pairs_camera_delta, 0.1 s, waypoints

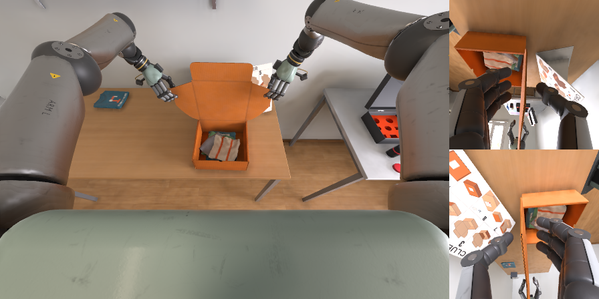R 210 -267 691, -34 46 82, -3 86 -50, 37, tips 0 -27 144, 23 28 146, 0 28 146, -23 27 146. L -249 -271 716, 50 44 74, 3 -87 50, 39, tips 0 29 145, 23 -28 147, 0 -28 147, -23 -28 147. Base. Head 0 60. Camera 1621, 0 -49 -87

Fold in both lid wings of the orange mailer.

R: position x=-2 y=+2 z=+5 rotation rx=+0.1 ry=+0.0 rz=+0.1 thumb thumb_x=+0 thumb_y=+1 thumb_z=+0 index index_x=+0 index_y=+0 index_z=+0 middle middle_x=+0 middle_y=-1 middle_z=+0 ring ring_x=+0 ring_y=-1 ring_z=+0 | L: position x=+4 y=+3 z=+4 rotation rx=+0.5 ry=+0.1 rz=+0.7 grip=-1 thumb thumb_x=+0 thumb_y=-1 thumb_z=-1 index index_x=+0 index_y=+0 index_z=+0 middle middle_x=+0 middle_y=+1 middle_z=+0 ring ring_x=+0 ring_y=+0 ring_z=-1 | base forward=+0 left=+0 turn_left=+0.0 | head pan=-0.2 tilt=-0.1
